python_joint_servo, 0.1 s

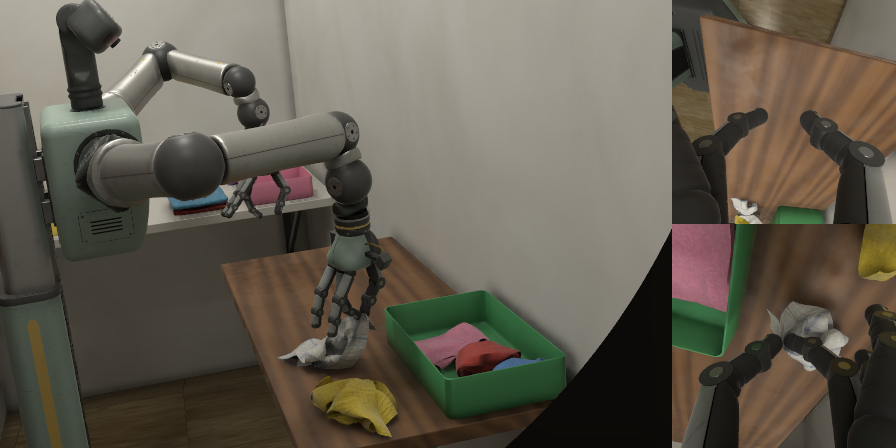R joints 137 76 -135 111 -84 13 -78, 433 -442 106, 2 8 -100, -94 -34 -5, 0, tips 0 -11 144, 23 78 145, 0 7 146, -23 77 145. L joints 126 54 -121 126 -70 18 -15, 434 230 128, 0 -14 -99, 100 7 -1, 29, tips 0 24 145, 23 -101 131, 0 -23 147, -23 -102 130. Torso joints 649. Base. Camera -3 -1859 686, 27 92 -27, 95 -30 -9
right.servo_j([2.383, 1.331, -2.351, 1.943, -1.461, 0.223, -1.360])
right.gripper.move(0.000)
right.move_thumb(0.000, -0.011, 0.144)
right.move_index(0.023, 0.078, 0.145)
right.move_middle(0.000, 0.007, 0.146)
right.move_ring(-0.023, 0.077, 0.145)
left.servo_j([2.196, 0.949, -2.104, 2.203, -1.218, 0.323, -0.267])
left.gripper.move(0.029)
left.move_thumb(0.000, 0.024, 0.145)
left.move_index(0.023, -0.101, 0.131)
left.move_middle(0.000, -0.023, 0.147)
left.move_ring(-0.023, -0.102, 0.130)
torso.move(0.649)
base.move(0.000, 0.000, 0.000)

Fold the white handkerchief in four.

right.servo_j([2.421, 1.314, -2.326, 1.956, -1.454, 0.277, -1.263])
right.move_thumb(0.000, -0.004, 0.142)
right.move_middle(0.000, -0.005, 0.141)
left.servo_j([2.188, 0.985, -2.098, 2.186, -1.185, 0.338, -0.300])
left.gripper.move(0.030)
left.move_index(0.023, -0.102, 0.129)
left.move_ring(-0.023, -0.103, 0.129)
